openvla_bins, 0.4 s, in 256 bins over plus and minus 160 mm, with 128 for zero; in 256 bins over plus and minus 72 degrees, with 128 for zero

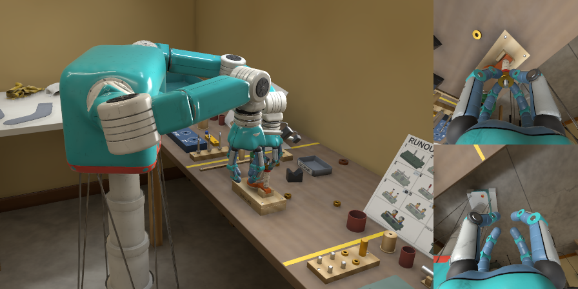R 64 69 1026, -2 92 39, -73 25 -64, 28, tips 0 -21 123, 21 0 123, 0 21 123, -21 0 123. L 169 67 1481, -3 93 38, 39 36 -85, 20, tips 0 17 123, 17 0 122, 0 -17 123, -17 0 122. Base. Camera 771, 3 -93 -38

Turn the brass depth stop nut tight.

128 128 128 128 128 128 58 128 128 128 128 128 128 128 128 128 128 128 128 129 128 128 126 205 159 12 128 128 128 128 128 128 128 128 128 128 128 128 128 128 128
